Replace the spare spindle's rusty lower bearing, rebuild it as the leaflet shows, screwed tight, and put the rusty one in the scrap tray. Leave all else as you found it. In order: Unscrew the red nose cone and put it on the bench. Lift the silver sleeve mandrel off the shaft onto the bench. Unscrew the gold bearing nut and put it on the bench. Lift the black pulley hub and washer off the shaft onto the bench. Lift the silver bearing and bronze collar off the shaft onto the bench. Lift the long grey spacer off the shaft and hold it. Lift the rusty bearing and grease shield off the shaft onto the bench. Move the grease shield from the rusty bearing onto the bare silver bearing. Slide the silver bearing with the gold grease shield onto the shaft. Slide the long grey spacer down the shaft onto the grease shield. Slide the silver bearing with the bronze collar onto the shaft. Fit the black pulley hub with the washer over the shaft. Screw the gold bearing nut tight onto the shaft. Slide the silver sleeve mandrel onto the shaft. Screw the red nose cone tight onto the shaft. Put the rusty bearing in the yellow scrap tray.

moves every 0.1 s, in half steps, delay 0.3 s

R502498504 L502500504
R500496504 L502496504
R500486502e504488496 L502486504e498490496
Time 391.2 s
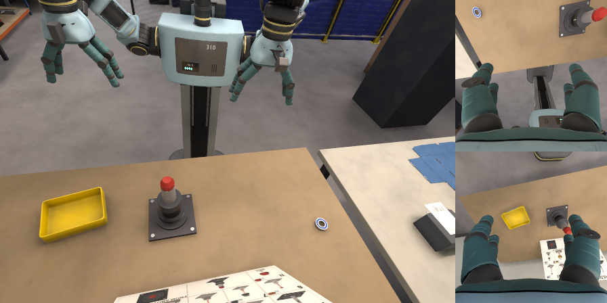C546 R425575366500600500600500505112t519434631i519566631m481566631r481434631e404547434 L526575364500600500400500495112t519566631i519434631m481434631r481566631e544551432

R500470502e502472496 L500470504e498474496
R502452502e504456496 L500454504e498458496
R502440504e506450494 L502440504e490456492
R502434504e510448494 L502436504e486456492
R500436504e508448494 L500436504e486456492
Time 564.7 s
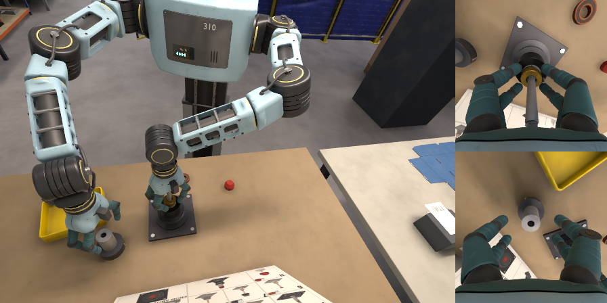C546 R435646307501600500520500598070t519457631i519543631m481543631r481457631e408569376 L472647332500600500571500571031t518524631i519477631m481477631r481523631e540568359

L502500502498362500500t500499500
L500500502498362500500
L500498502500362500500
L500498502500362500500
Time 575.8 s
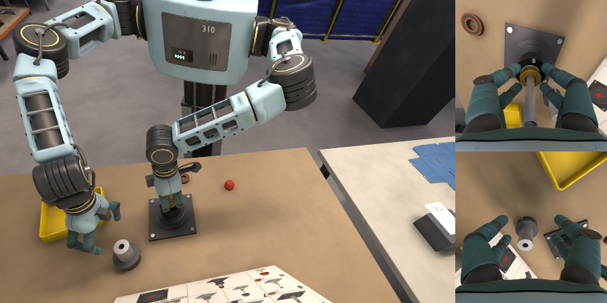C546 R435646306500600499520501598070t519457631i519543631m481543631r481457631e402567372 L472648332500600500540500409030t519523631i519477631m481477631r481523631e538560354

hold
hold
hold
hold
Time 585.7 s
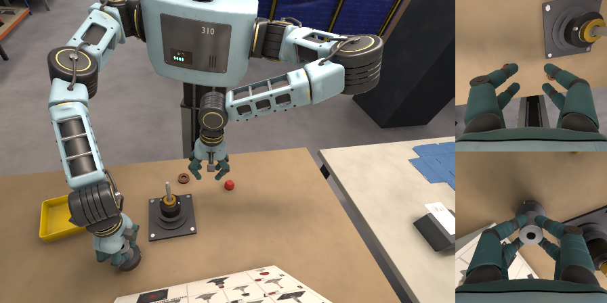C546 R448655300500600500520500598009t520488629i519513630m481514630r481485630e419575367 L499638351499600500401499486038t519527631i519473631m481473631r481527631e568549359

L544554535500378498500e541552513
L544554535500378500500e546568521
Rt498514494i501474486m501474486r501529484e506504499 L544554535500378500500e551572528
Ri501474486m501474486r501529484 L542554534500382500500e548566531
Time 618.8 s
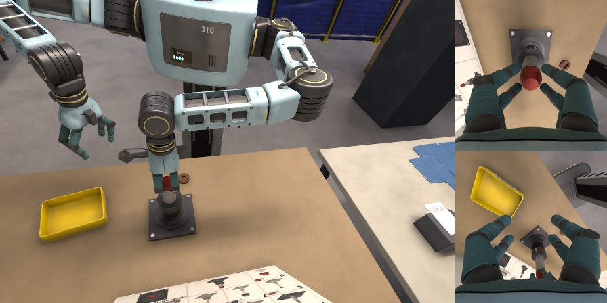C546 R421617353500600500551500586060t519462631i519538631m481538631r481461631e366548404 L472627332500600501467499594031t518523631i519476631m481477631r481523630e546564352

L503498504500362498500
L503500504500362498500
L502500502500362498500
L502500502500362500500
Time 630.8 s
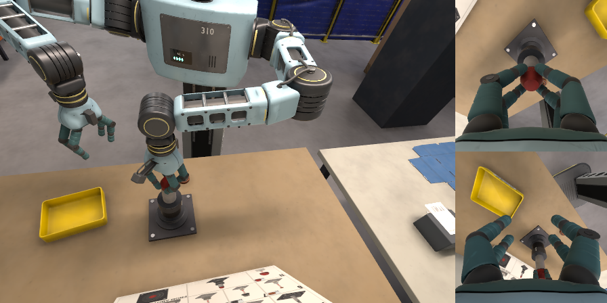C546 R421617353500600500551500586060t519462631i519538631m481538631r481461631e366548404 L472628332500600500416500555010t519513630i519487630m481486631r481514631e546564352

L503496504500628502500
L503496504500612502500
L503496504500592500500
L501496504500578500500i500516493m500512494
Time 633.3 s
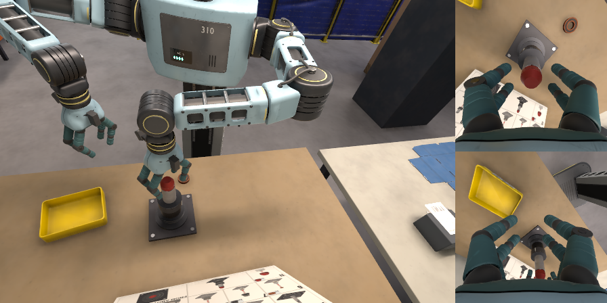C546 R423619353500600500551500586041t519471631i519528631m481528631r481472631e366547403 L472625332500600500565500576060t519538631i519462631m481461631r481538631e546564352

R601578532 L612464516500404500500
R601578532 L631486519502394500500e619490535
R601578532 L639502521502390500500e623494546
R598578530 L642512523502386500500
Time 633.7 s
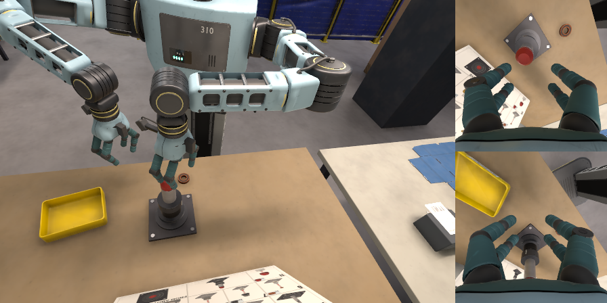C546 R436630357500600500551500586043t519470631i519530631m481530631r481470631e373548393 L481614333500600499536501593060t519538631i519462631m481462631r481538631e553558353

R598578530 L640516523502386498500
R597578533 L638516524502388498500
R596578531 L623514520502400498500
R594578531 L598512518502420500500
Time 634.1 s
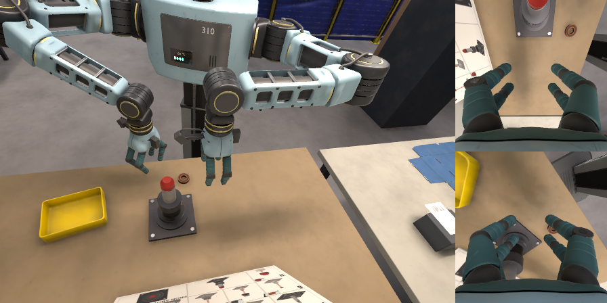C546 R453644362499600500551500586043t519470631i519530631m481530631r481470631e386554380 L504614337499600499472501596060t519538631i519462631m481462631r481538631e575557360

R584568527 L565508512502446500500
R564552522 L534504507
R539532514
R517516507
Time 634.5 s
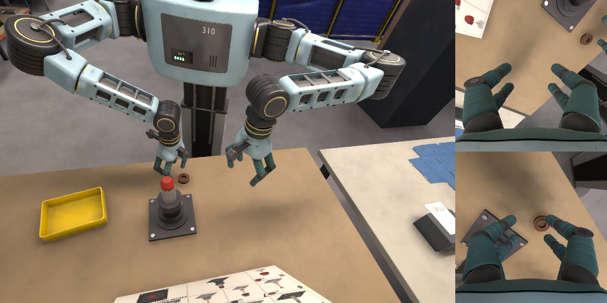C546 R470658367499600500551500586043t519470631i519530631m481530631r481470631e402563370 L524617340499600499425500566060t519538631i519462631m481462631r481538631e592560373

L496500503500500498500
hold
hold
hold
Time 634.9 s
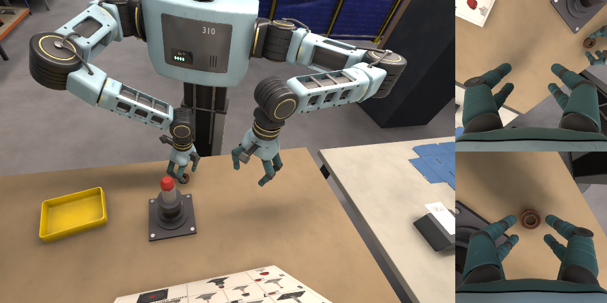C546 R477663369500600500551500586043t519470631i519530631m481530631r481470631e411570368 L527617340499600500420499560060t519538631i519462631m481462631r481538631e595560376

hold
hold
R494500501 L494496503
hold
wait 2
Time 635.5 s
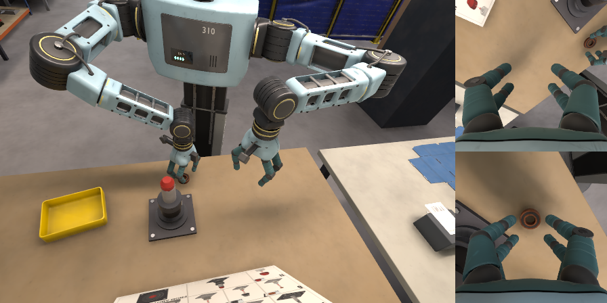C546 R477663369500600500551500586043t519470631i519530631m481530631r481470631e411570368 L527617340500600500420500560060t519538631i519462631m481462631r481538631e595560376

hold
R498508502
R497518505
R497530505e506512499
R497536505
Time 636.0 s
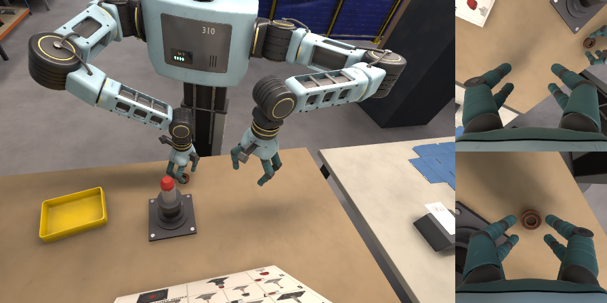C546 R477663369500600500551500586043t519470631i519530631m481530631r481470631e411570368 L527617340500600500420500560060t519538631i519462631m481462631r481538631e594560376

R496532503
R498524502
R498512502500500500500
hold
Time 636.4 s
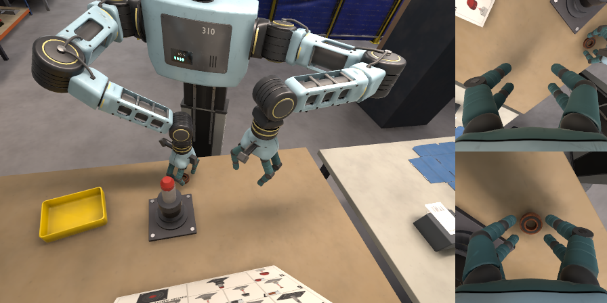C546 R476668369500600500551500586043t519470631i519530631m481530631r481470631e412572368 L527617340500600500420500560060t519538631i519462631m481462631r481538631e594560376

hold
hold
Rt500506500i500494500m500493500r500507500
Rt500512500i500488500m500487500r500513500
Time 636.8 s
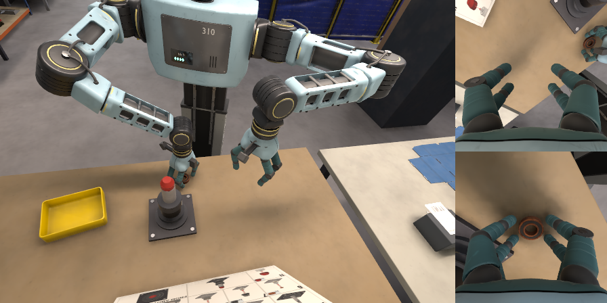C546 R476671369500600500551500586043t519470631i519530631m481530631r481470631e413574368 L527617340500600500420500560060t519538631i519462631m481462631r481538631e594560376

Rt500512500i500488500m500487500r500513500
Rt500508500r500505500
Rt500503498i500493497m500493497r500507497
Rt500508496i500485493m500484493r500516493
Rt500514494i500477490m500477489r500525489
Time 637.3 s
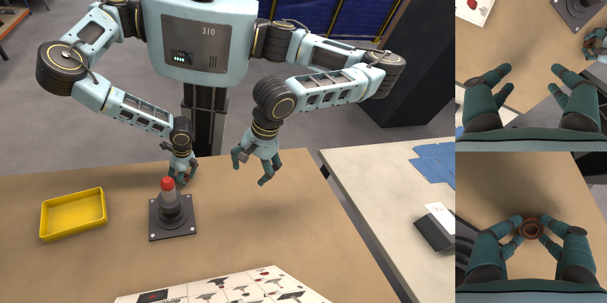C546 R476671369500600500551500586024t519480631i519520632m481520632r481480632e413574368 L527617340500600500420500560060t519538631i519462631m481462631r481538631e594560376

Rt500513495i500479491r500523490
R498498502
R498492502m500480491
R498482500
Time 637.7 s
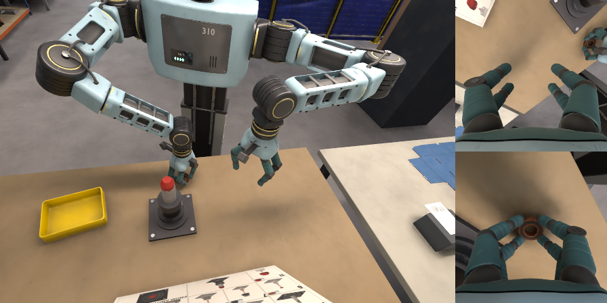C546 R476671369500600500551500586020t519482630i519518630m481518630r481482631e413574368 L527617340500600500420500560060t519538631i519462631m481462631r481538631e594560376

R492460499500502500500
R483438493500504500500
R458428481500508500500
R434434466500512500500
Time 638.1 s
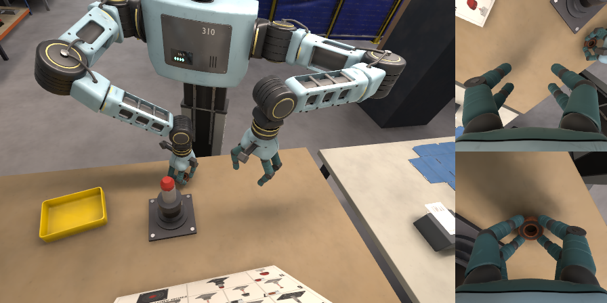C546 R476669369500600500551500586020t519482630i519518630m481517630r481482631e412573368 L527617340500600500420500560060t519538631i519462631m481462631r481538631e594560376

R407450453500516500500e412454531
R392468445500516500500e409466539
R383484440500516500500e414474543 Le498494498
R380492439500516500500
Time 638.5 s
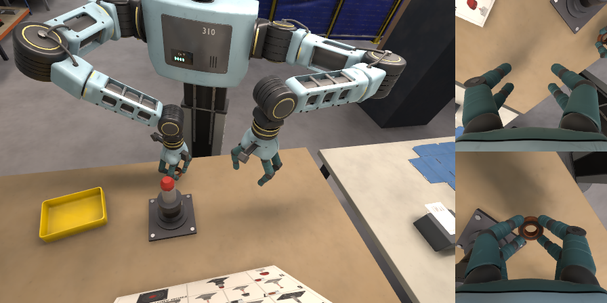C546 R469658365500600500555500583020t519482630i519518630m481517630r481482631e404566369 L527617340500600500420500560060t519538631i519462631m481462631r481538631e594560376

R378494437500516502500
R378496439500516502500 L499502504
R378496439500516502500
R380496439498518502500
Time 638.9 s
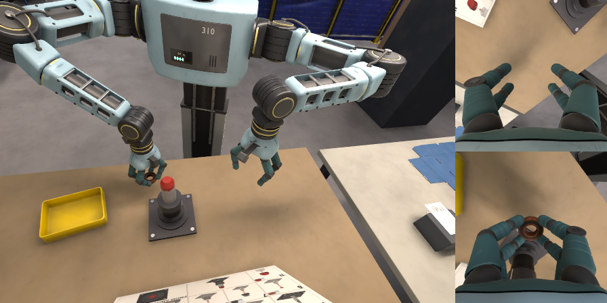C546 R449655355501600500563499578020t519482630i519518630m481517630r481482631e389561377 L527617340500600500420500560060t519538631i519462631m481462631r481538631e594560376

R380496439498518502500
R380496439498516502500
R380496439500516500500
R387496442498516500500e486506514
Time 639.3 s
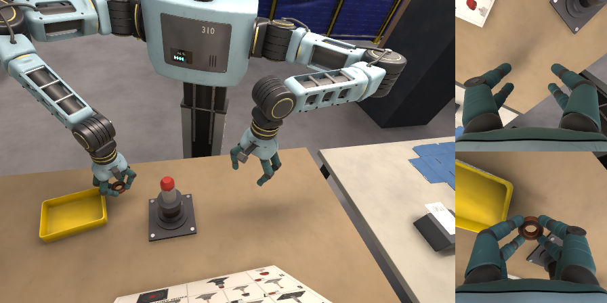C546 R428654344501600501571499571020t519482630i519518630m481517630r481482631e378561385 L526617340500600500420500560060t519538631i519462631m481462631r481538631e594560376

R407496453498514500500e493504507
R432496467498510502500
R461496482
hold
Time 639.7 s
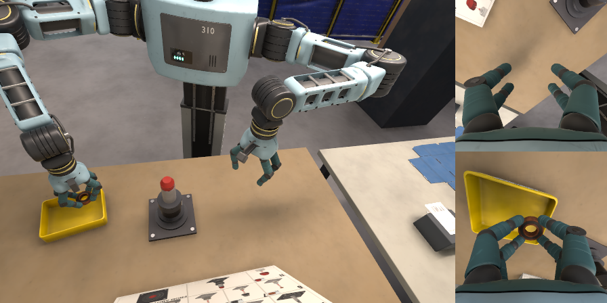C546 R408654333501600501577499564020t519482630i519518630m481517630r481482631e373562390 L526617340500600500420500560060t519538631i519462631m481462631r481538631e594560376

hold
hold
hold
hold
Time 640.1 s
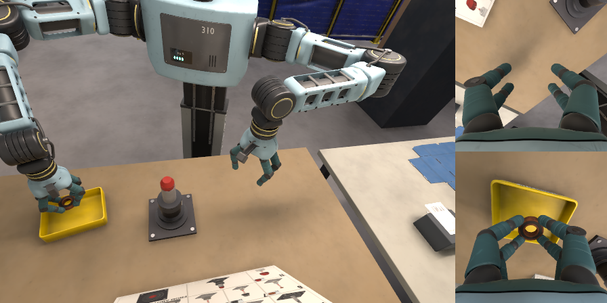C546 R401654330500600500579500561020t519482630i519518630m481517630r481482631e372562391 L526617340500600500420500560060t519538631i519462631m481462631r481538631e594560376

hold
R504498501
hold
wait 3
R500512502
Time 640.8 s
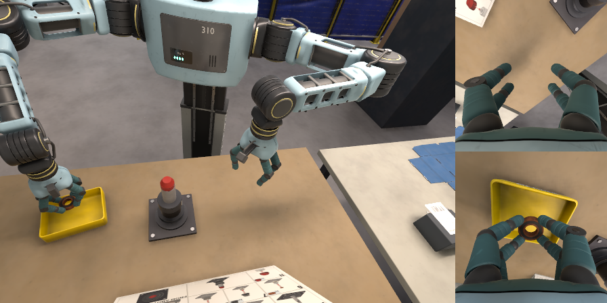C546 R402654329500600500579500561020t519482630i519518630m481517630r481482631e373562391 L526617340500600500420500560060t519538631i519462631m481462631r481538631e594560376

R500528502
R498554502
R498570500
R500570502
R500558502
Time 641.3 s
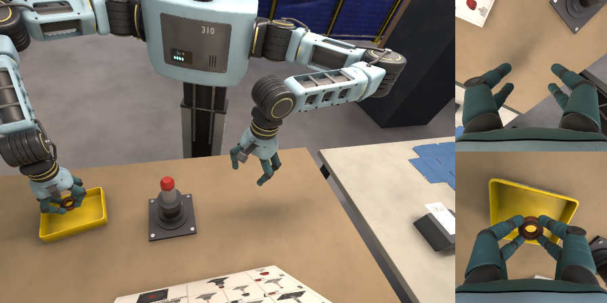C546 R402656329500600500579500561020t519482630i519518630m481517630r481482631e373563390 L526617340500600500420500560060t519538631i519462631m481462631r481538631e594560376

R502538502i501480491m501480491r501522490
R500520502i501480491m501480491r501522490
R500506502i501480491m501480491r501522490
Ri501480491m501480491r501522490
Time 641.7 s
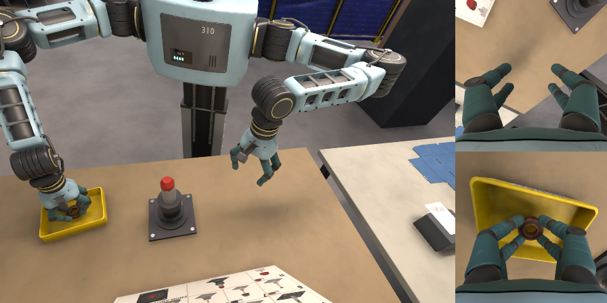C546 R402667329500600501579500561020t519482630i519518630m481517630r481482631e376569387 L526617340500600500420500560060t519538631i519462631m481462631r481538631e594560376

Ri501480491m501480491r501522490
Ri501480491m501480491r501522490
Ri501480491m501480491r501522490
R500500502t499509497i501485494m501485494r501517493
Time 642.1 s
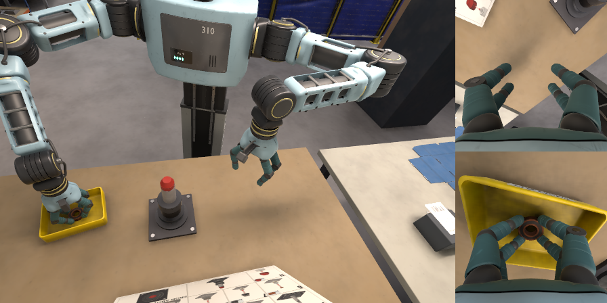C546 R402670329500600500579500561020t519482630i519518630m481517630r481482630e376570387 L526617340500600500420500560060t519538631i519462631m481462631r481538631e594560376

Rt500503499i500495498m500495498r500506498
Rt500499500i500501500m500501500r500499500
Rt500497500i500503500m500503500r500497500
Rt500495500i500504500m500504500r500495500
Rt500481501i500518500m500519500r500481500
Rt499480501i500520500m500520500r500479500 L500498502
Rt499488500i500514500m500514500r500486500
Rt500497500i500506500
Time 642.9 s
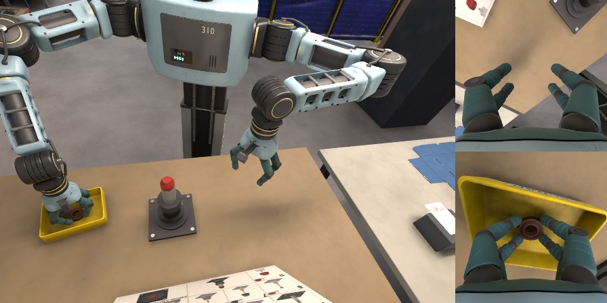C546 R402670329500600500579500561029t519477630i519522630m481522631r481477631e376570387 L526617340500600500420500560060t519538631i519462631m481462631r481538631e594560376

Rt500501500m500501500r500499500
R500496502r500501500
R500484502
R501464504e486494514
R499430506e477480522
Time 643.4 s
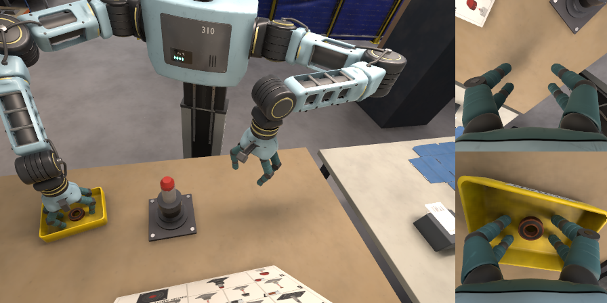C546 R402670329500600500579500561060t519462631i519538631m481538631r481461631e376570387 L526617340500600500420500560060t519538631i519462631m481462631r481538631e594560376

R496400513e469464532
R490380524e464450542
R486378535e462446553
R486398537e468458550
